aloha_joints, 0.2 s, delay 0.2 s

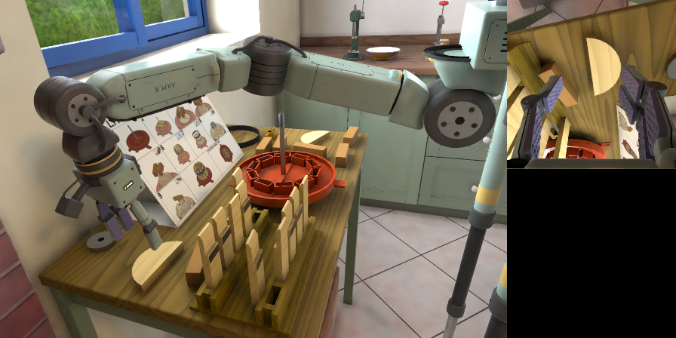R joints -3 105 -95 68 -77 102 -9, 718 336 895, -2 -19 -98, 98 -19 2, 70. Torso joints 608. Base. Camera 329 721 1259, 35 -82 -46, -93 -36 -7
[-0.057, 1.836, -1.654, 1.186, -1.343, 1.785, -0.149, 0.58, 0.608, 0.000, 0.000, 0.000]

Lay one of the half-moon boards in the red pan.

[-0.076, 1.789, -1.712, 1.131, -1.378, 1.735, 0.060, 0.58, 0.608, 0.000, 0.000, 0.000]
